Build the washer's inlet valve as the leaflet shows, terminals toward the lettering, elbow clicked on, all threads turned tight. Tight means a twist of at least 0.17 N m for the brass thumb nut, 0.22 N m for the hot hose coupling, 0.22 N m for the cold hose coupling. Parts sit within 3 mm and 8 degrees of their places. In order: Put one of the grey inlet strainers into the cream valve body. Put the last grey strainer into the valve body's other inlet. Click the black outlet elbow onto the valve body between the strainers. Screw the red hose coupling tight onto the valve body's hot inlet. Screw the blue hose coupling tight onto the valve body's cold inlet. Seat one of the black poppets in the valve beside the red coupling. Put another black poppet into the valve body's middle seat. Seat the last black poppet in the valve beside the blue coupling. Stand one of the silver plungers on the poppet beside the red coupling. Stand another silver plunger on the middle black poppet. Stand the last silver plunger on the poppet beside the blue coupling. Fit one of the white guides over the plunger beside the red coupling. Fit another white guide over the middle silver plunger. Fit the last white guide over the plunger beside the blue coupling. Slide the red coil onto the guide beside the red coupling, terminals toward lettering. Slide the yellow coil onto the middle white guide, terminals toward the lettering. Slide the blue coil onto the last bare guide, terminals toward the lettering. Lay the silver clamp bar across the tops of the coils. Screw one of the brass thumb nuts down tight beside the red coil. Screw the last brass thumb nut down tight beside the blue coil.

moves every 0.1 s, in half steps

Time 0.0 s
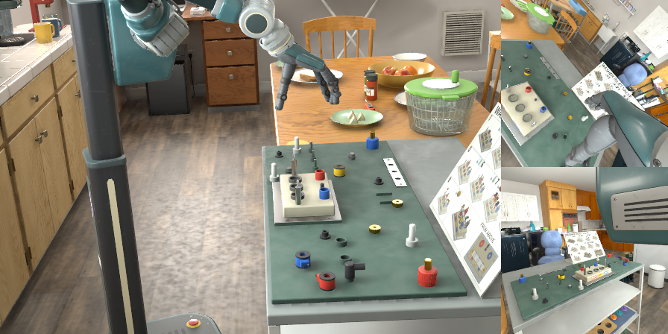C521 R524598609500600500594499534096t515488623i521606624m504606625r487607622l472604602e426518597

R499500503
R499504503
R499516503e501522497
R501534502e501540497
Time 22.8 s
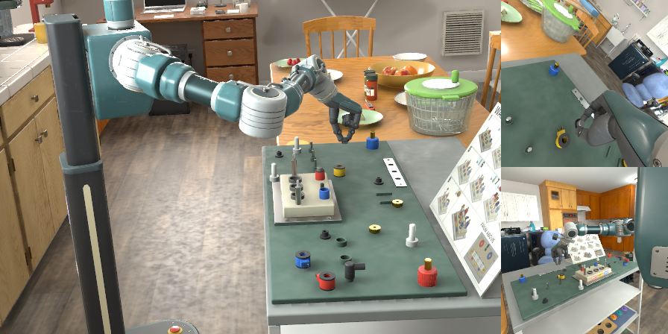C521 R556649696502600501594498534003t515535624i516560625m507545564r490541557l478541552e499603610

R463500398
R463500398500500500500r499501499l500501499e431466414
R463500398
R466498400
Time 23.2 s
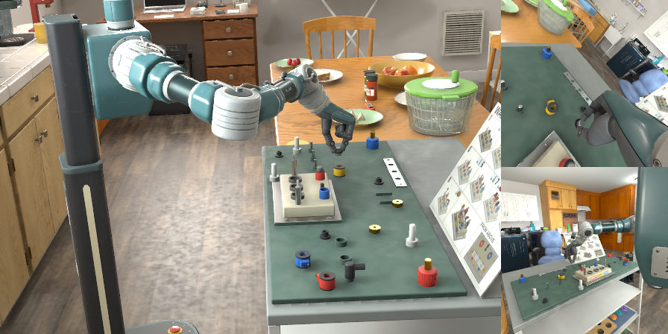C521 R549649674502600501594497534003t515535624i516560625m507545563r490542556l478542551e484597592

R464500400500500500500
R464498400
R463498398
R465498398500500500500
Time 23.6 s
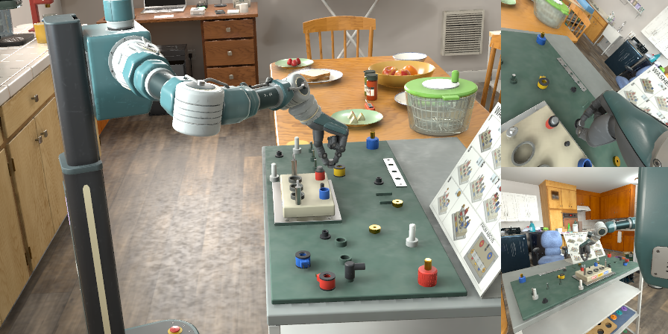C521 R541649653503600501594497534003t515535624i516560625m507545563r490542556l478542550e466589580

R467502410
R473508427
R480516452500500500500
R489518476
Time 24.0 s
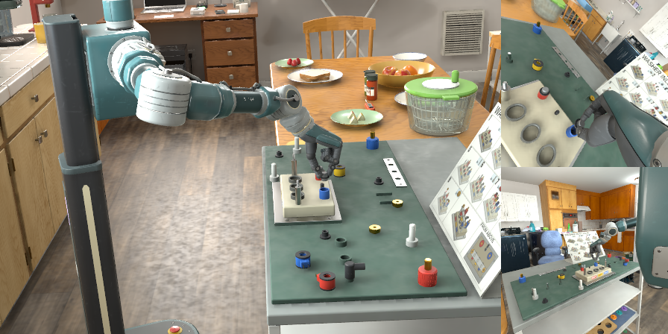C521 R536651637503600501594497534003t515535624i516560625m507545563r490542556l478542550e452582574

R495514493
hold
R499502503
hold
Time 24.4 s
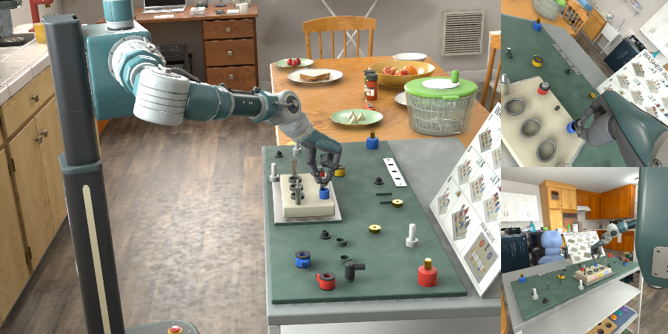C521 R536653636503600501594497534003t515535624i516560625m507545563r490542556l478542550e452582574

hold
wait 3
R498500501
R498504501502500499500
R498508501
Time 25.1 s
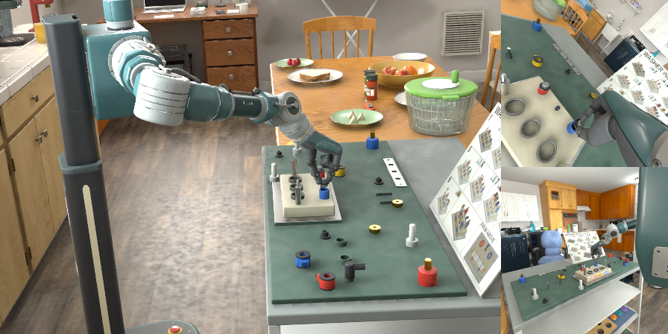C521 R536654636503600502594496534003t515535624i516560625m507545563r490542556l478542550e452582574

R496508501
R497510503
R497510503
R498510501
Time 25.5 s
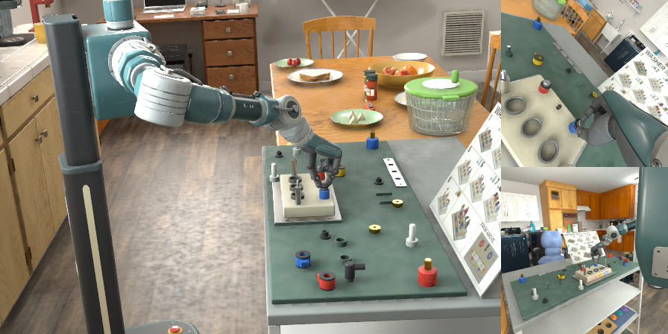C521 R536656636503600502594496534003t515535624i516560625m507545563r490542556l478542550e453582575

R498508501
R496506501
R497504503
R497502503
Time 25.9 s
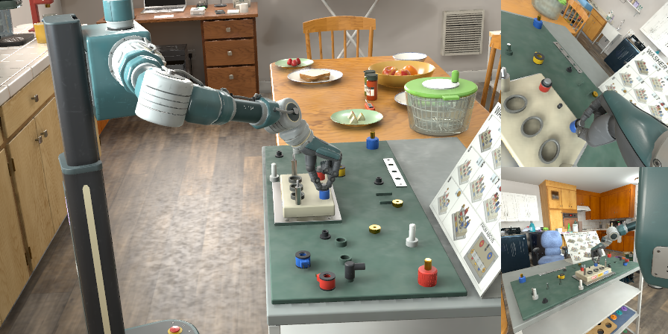C521 R536658636503600502594496534003t515535624i516560625m507545563r490542556l478542550e453583575

hold
R498500501
hold
Rt502510497i501491497
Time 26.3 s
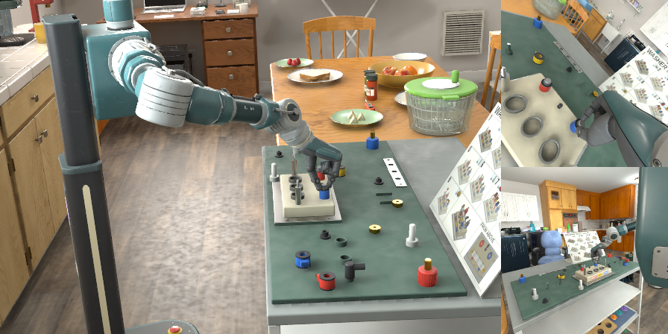C521 R536658636503600502594496534003t515535624i516560625m507545563r490542556l478542550e453583575

Rt501503499i501497499
Rt500499500i500501500
Rt500499500i500501500
Rt500498500i500502500
Rt500498500i500502500
R496498501t500493500i500505500m500500502r500499502l500499501
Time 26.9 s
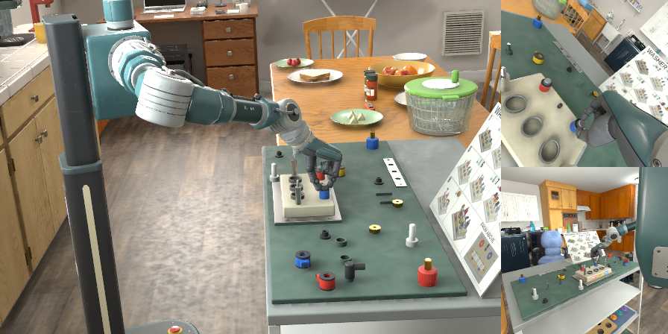C521 R536658636503600502594496534007t515532625i516563625m507545563r490542556l478542550e453583575

R498488501t500490500i500508500m500501504r501497503l501497503
R499478496500504500500t500492500i499506500m500499505r500498506l500499504
R498478477500516500500t500496500m500500506l501498504
R499486451500530500500m500499505r500500503l501499505
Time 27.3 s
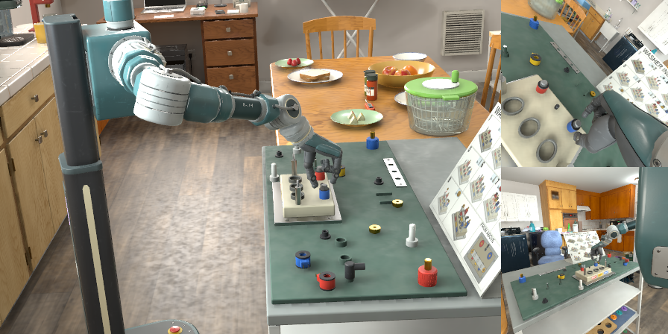C521 R536655634503600502596496529019t515523625i515570625m507545568r490540561l478540555e451582574

R502492418498548501500m500500503r500500502
R504498392498562501500m499500502r500500502l500501503
R503500380500572500500m499500502r500500502l500500502e468492493
R504500375501574502500r500500502
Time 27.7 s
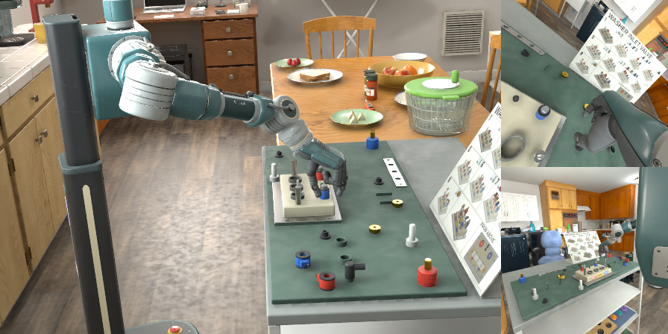C521 R537654613503600501599497488020t515523625i515571625m506545572r490540564l478539559e445579573

R506498376501574502500r500500502
R506498376499574503500m500499501
R506498376498574501500
R504498377498574501500m500499501
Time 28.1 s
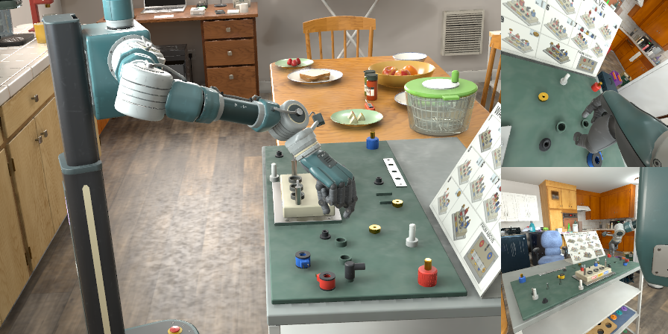C521 R539654587502600501579499439019t515523625i515571626m506544573r490540566l479539559e444579573

R504498377498574501500m500500501
R506500381501572502500
R506508398501562502500
R503516420498550501500
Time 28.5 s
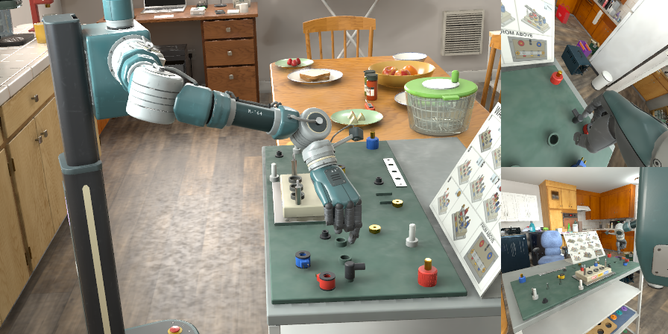C521 R540655562501600502540501408019t515523625i515571626m506543574r490540566l479539559e450581574

R500522453498530501500
R500522481498514501500
R499512496
hold
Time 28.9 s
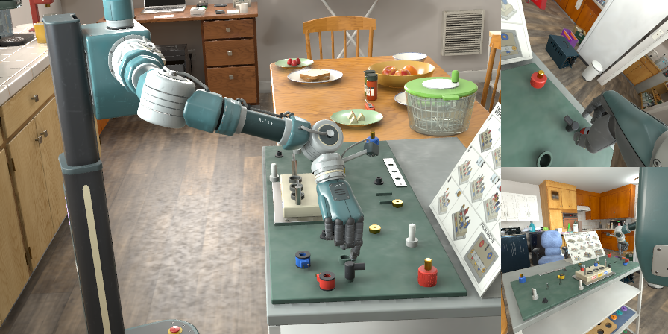C521 R541660555501600501526501403019t515523625i515571626m506543574r490540566l479539559e454583575

hold
hold
hold
R499500503500514500500
R501502502500528500500
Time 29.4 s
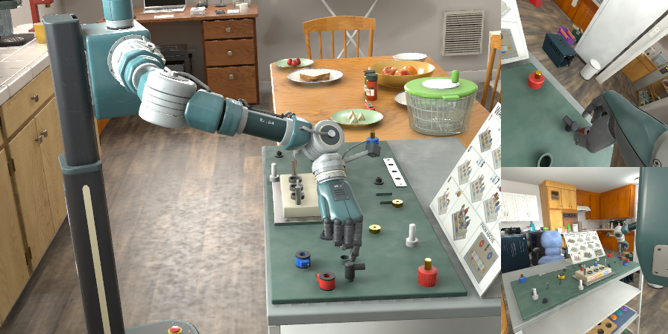C521 R540660555500600501519500402019t515523625i515571626m506543574r490540566l479539559e455584575

R503510501499536498500
R501518502499534498500
R499524503500522500500
R496524501
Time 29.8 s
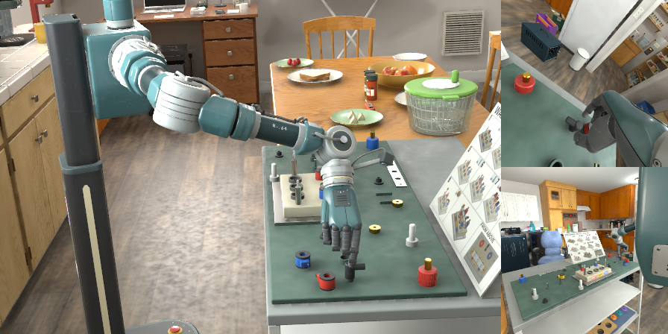C521 R541664555501600501500501400019t515523625i515571626m506543574r490540566l479539559e461587577

R496522499
R498520501
R499514503
R499510503
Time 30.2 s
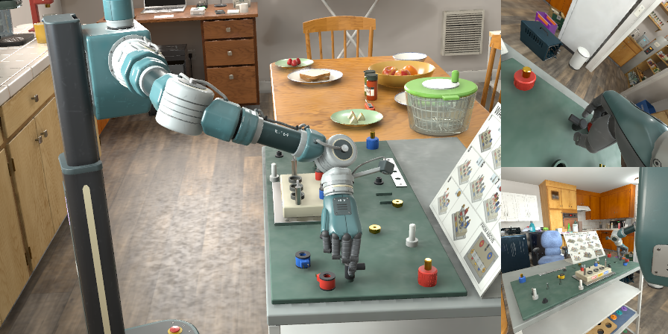C521 R541668555501600501500501400019t515523625i515571626m506543574r490540566l479539559e462588578

hold
hold
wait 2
Rt500504500i500497500
Rt500506500i500494500
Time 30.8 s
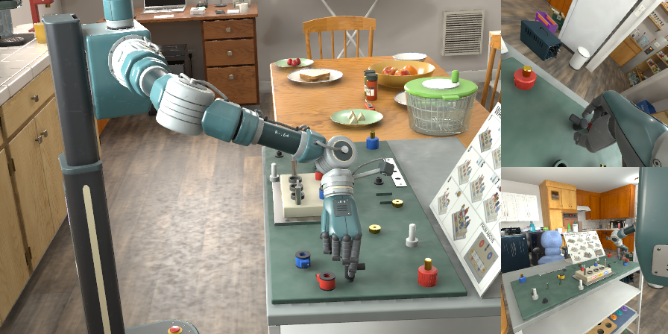C521 R541668555501600501500501400017t515525625i515570626m506543574r490540566l479539559e462588578

hold
Rt500505500i500494500
Rt500505500i501494500
Rt500505500i501494500
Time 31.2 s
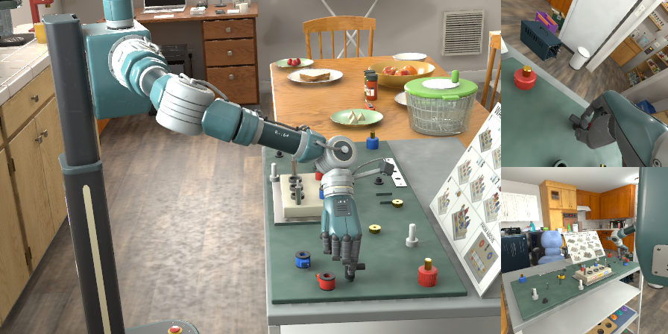C521 R541668555501600501500501400008t515531625i516563626m506543574r490540566l479539559e462588578

Rt500501500i500498500
Rt501513495i502486495m500500499r500500499l500501499
Rt502526490i504474489m500500497r500500497l501501498
Rt504535484i506467483l501501497
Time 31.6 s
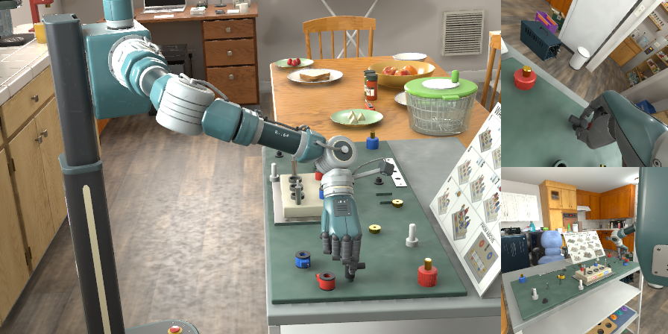C521 R541668555501600501500501400005t514533624i519561626m506544572r490540564l479540558e462588578

R496496501m500500497r500500497
R496486501t507533485i503467483m500500497r500500497l500500498
R497470503m500500497r500500497l500500498
R496444506t509533484m500500497r500500497l500500498
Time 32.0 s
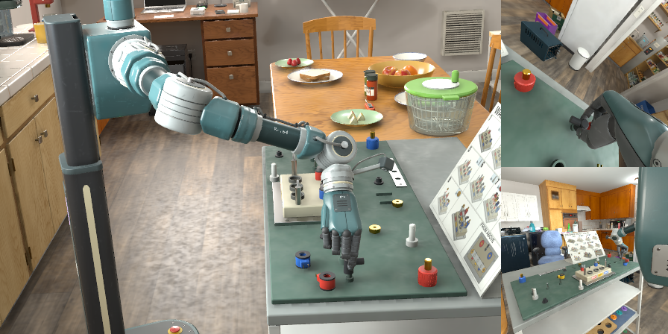C521 R541665555501600500500500400004t513533624i516560625m506544569r490540561l479540555e461588578

R496424512
R496422536t507534484m500500497r500501497l500501498
R497434563
R496456589m500500497l500501498
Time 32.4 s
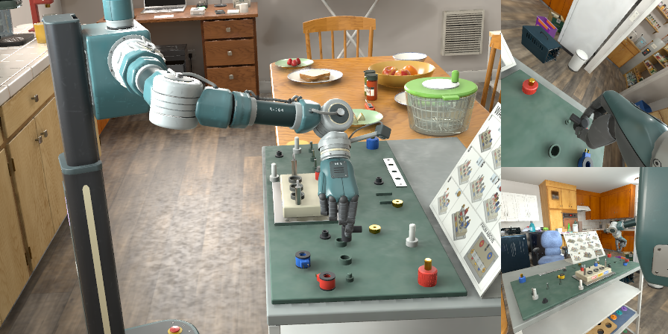C521 R540650564501600500500500400004t516533624i515561625m506544566r490541558l478541553e458585576

R493478605
R492492613m500501498r500501499l500501498
R493498615498500501500
R495500615
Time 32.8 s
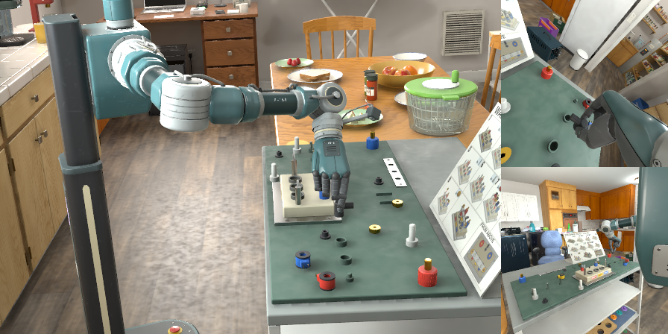C521 R539648587501600499500499400005t516533624i515561625m506545564r490541557l478542551e463587578

R495500615m500500499r500502499
R493500615
R493500615500502500500
R492500613e558520536
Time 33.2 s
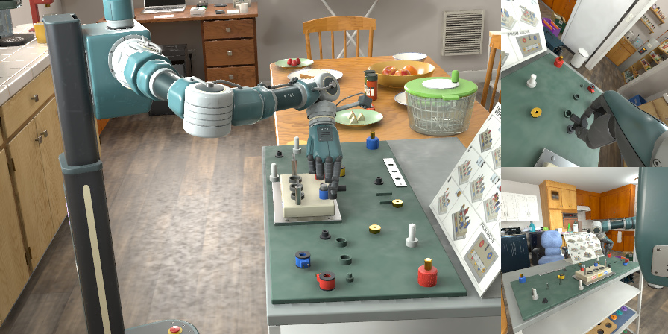C521 R538648611501600499500499400005t516533624i515561625m506545563r490543556l478542551e473592584

R493500615e562504541
R493498615e566486548
R492498613498500501500e569474556
R493498611e570468564
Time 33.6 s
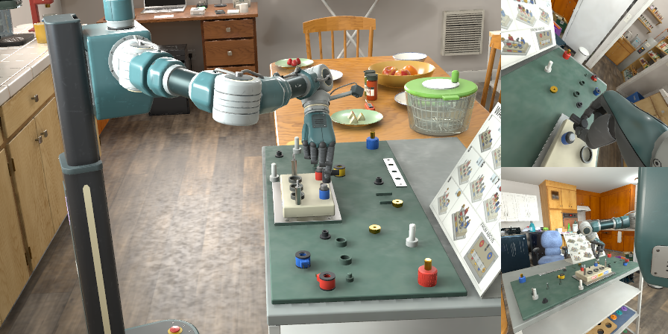C521 R537648635501600498500498400005t516533624i515561625m506545563r490543556l478542551e487591594

R493502605e564470566
R493516586
R493530562
R495534534
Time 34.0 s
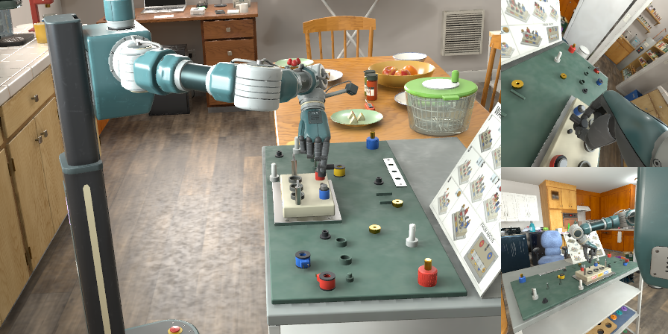C521 R536653651500600498499498400005t516533624i515561625m506545563r490543556l478542551e498588607

R498526513500500500500t503533485
hold
hold
hold
R498500501
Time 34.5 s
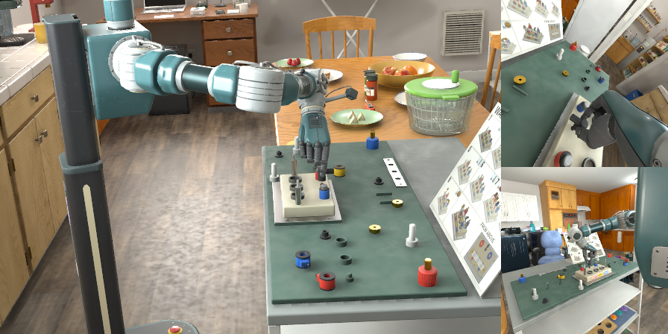C521 R536655652500600498499498400005t516533624i515561625m506545563r490543556l478542551e499590608

hold
hold
R496498501
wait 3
R498502501501496502500
R500504500501494502500
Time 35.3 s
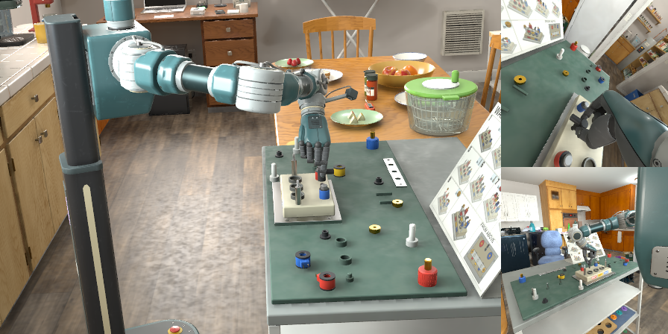C521 R536655652500600498500498400005t516533624i515561625m506545563r490543556l478542551e499590608

R500506500
R498508501500498500500
R496510501
R496510501
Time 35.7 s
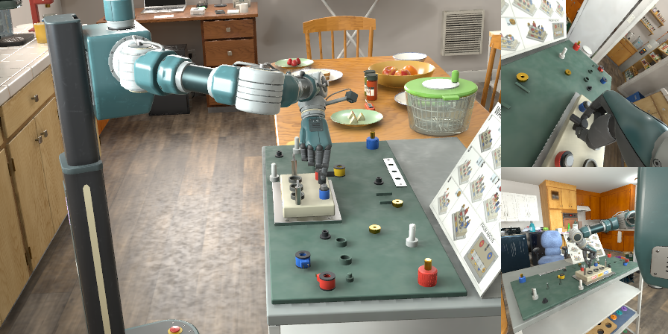C521 R537657651499600498502498400005t516533624i515561625m506545563r490543556l478542551e499591608

R498510501
R498510501
R498508501
R498508501
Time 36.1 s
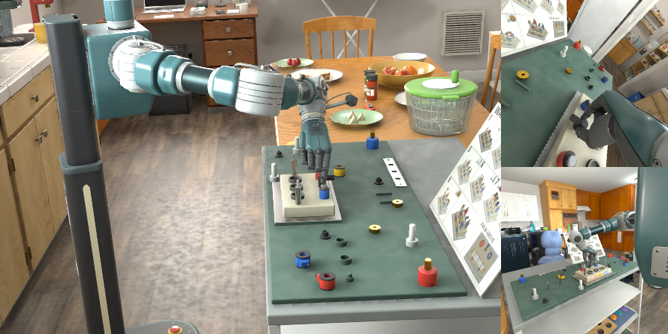C521 R537660651499600498502498400005t516533624i515561625m506545563r490543556l478542551e499592608

R498510501
R496512501
R496516501
R498522501
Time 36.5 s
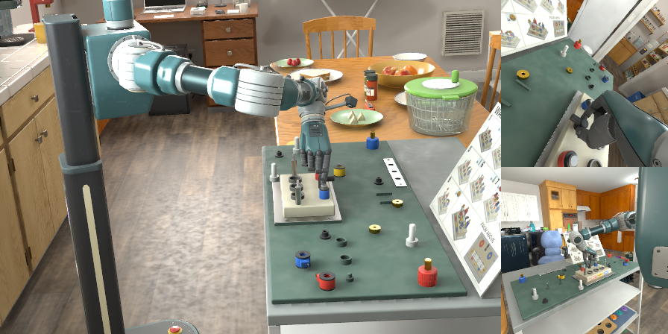C521 R537661651500600498502498400004t515533624i515561625m506545563r490543556l478542551e499592609

R498522501
hold
hold
R498512501
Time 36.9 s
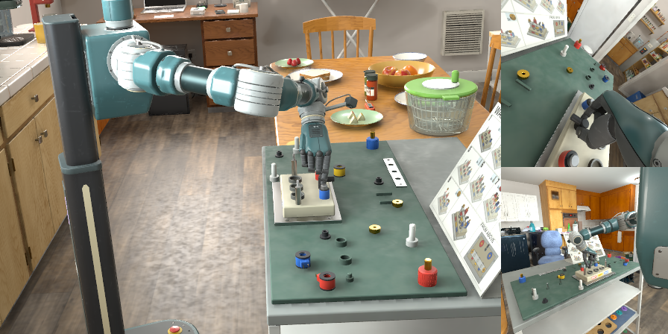C521 R537661652500600498502498400004t515534624i515561625m506545563r490543556l478542551e499592609

R498504501
R498498501
R496492501
R496492501
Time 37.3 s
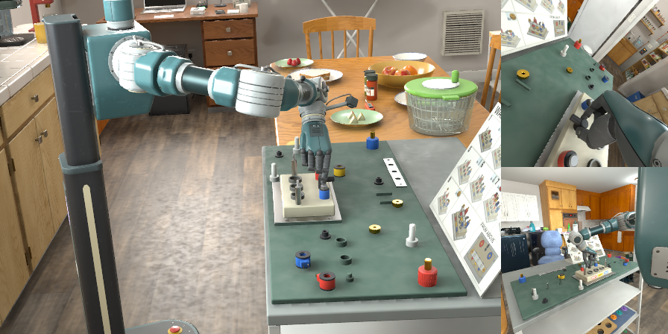C521 R537660651499600498502498400005t515533624i515561625m506545563r490543556l478542551e499592609

hold
hold
R498496501
R498500501
hold
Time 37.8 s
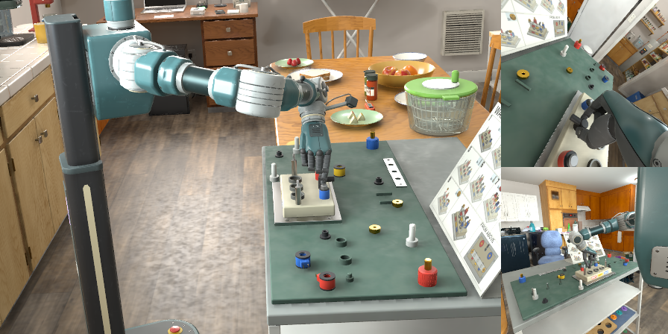C521 R537660651500600498502498400005t515533624i515561625m506545563r490543556l478542551e499592608

hold
Rt501518494i503482494
Rt501500500i500499500
Rt500499500i500501500
Rt500499500i500501500
Rt500499499i500501499
Rt500498500i500502500
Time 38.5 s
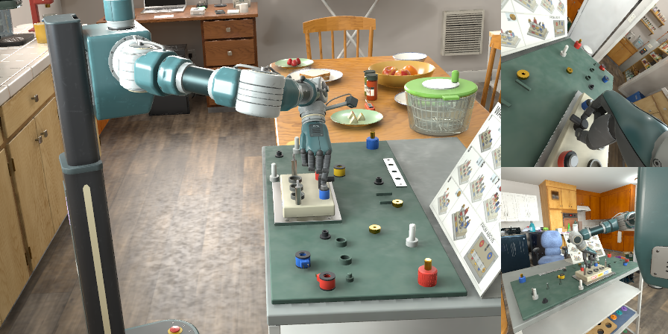C521 R537660651499600498502498400009t515530624i515563626m506545563r490543556l478542551e499592608

Rt500493500i500508500m500499504r500498504l500499503
Ri500506500
Rt500496500m500499508r500498507l501498506
Rm500500506l500499503
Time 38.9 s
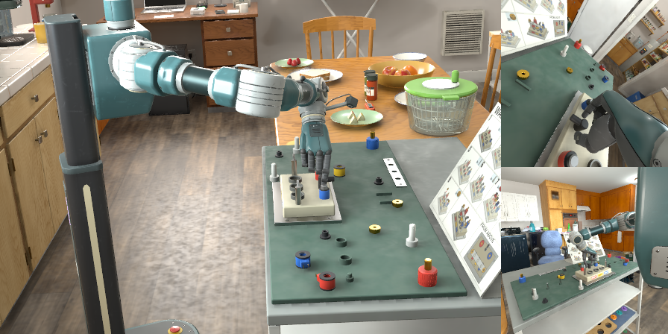C521 R537661651499600498502498400018t515524624i515570625m506543567r490541560l478540554e499592608

R496494501m500500506
R496488501i500499500m500500502r500500502l500500502
R498478501502500499500m500500502r500500502
R498466501504500499500m500500502
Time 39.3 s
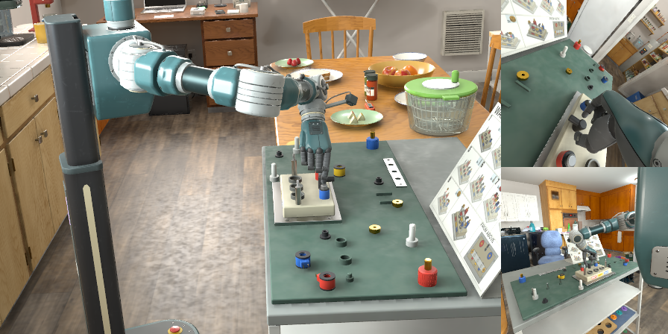C521 R537658651500600498502498400017t515524624i515570626m506543573r490541564l478540557e499592608

R496464501504500499500r500500502l501500502e494480489
R496470501504500499500e495480491
R498482501e498482494
Rl500499501
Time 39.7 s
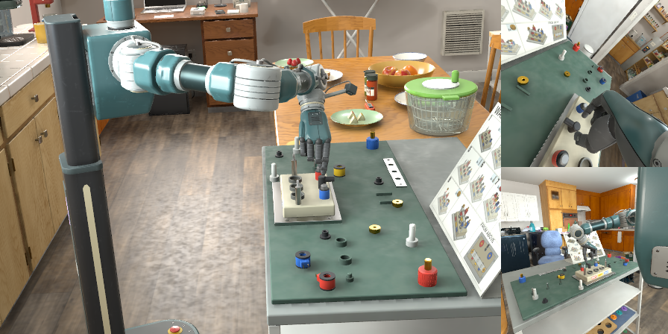C521 R536652651500600501503501400017t515524624i515569625m506543574r490541566l479540559e498588606

hold
hold
hold
Rt500496501i500505501m500500504
Rt500486502i502515502m499504520
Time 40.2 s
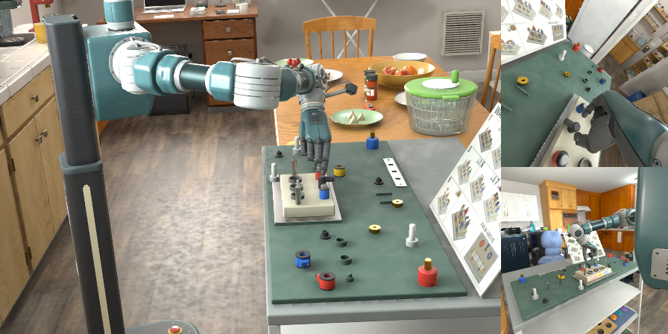C521 R537652651500600501503501400021t515522625i515572626m506543577r490541566l479539560e498587606

Rt500473501i505528501m498525542
Rt500470498i505526499m497554545
Rt500478496i506520496m501553528
Ri504510497m502539508
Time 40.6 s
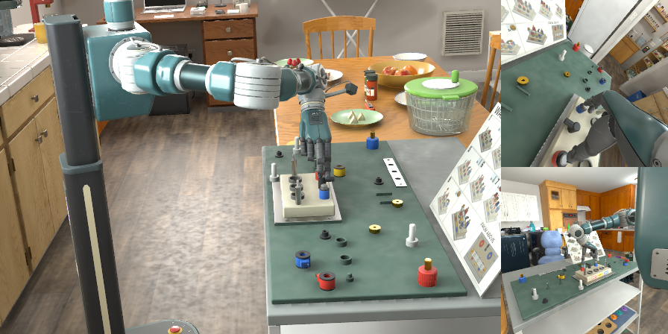C521 R537652651500600501503501400092t515491624i522601626m505595626r490541566l479539560e498587606

Rt500495499m502517500
hold
hold
hold
R502488489500496500500t500507502i501498501m500498500
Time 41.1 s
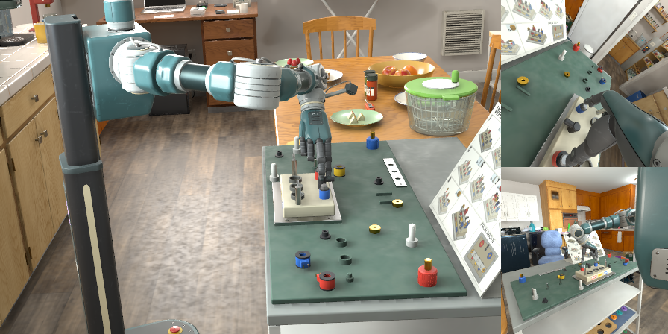C521 R537652651500600501503501400096t515488623i523603625m506606625r490541566l479539560e498587606

R509478473500492500500t500513501i501493500m500492500
R519478446500486500500t500515501i500490500m500488500
R528486424500480500500t500511500i500490499m500488500
R533494409500476500500t500510500i500490500m500488500
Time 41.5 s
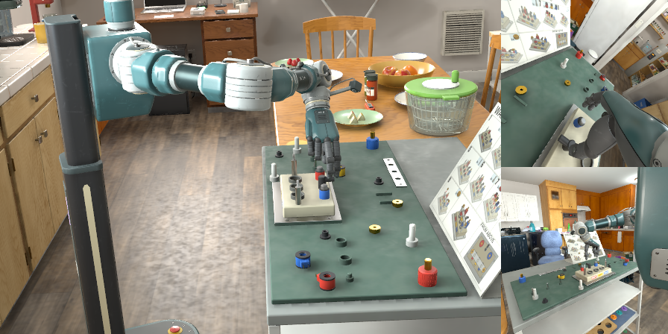C521 R541649641500600501512501401075t515503624i524592625m506594625r490541566l479539560e492586599

R537496403499474498500t500512500i500488500m500488500
R537498403499474498500t500506500i500489500m500488500e446498451
R537498403499472498500t500504500i500496500m500495500e446496458
R537498403499472498500t500503500i500497500m500495500e450498461
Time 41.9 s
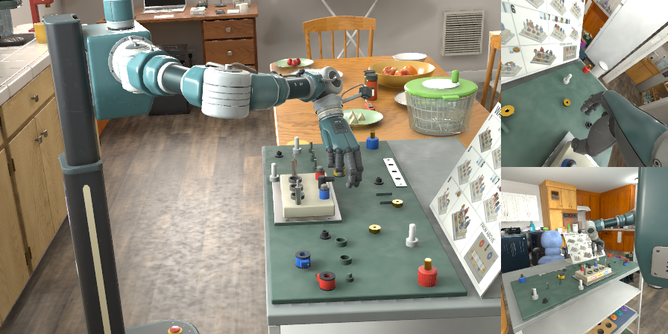C521 R549649621500600501531501405053t515512625i524580625m506581626r490541566l479539560e481586589

R539498403499474498500
R539498401499474498500i500497500l500500499
R539498401499474498500t501509499i500494499m500494499r500500497l500501498
R537498403499472498500t500501500i500499500m501500500r499500500l500501500
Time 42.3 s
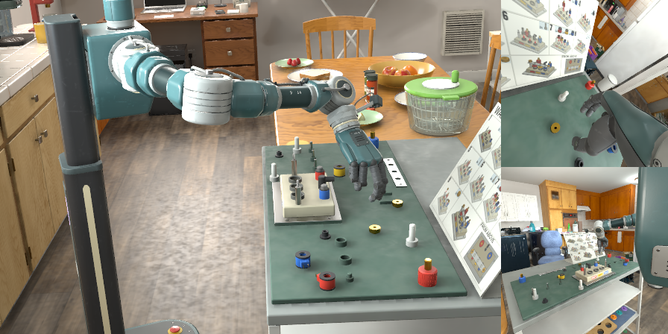C521 R558649600500600501548501413046t515516624i524577625m506577625r490541566l478539559e472586583

R537498403499472498500t500499500i500502500l500500501
R537498403499474498500m500503500r500500501
R539498403499474498500
R539498403499474498500
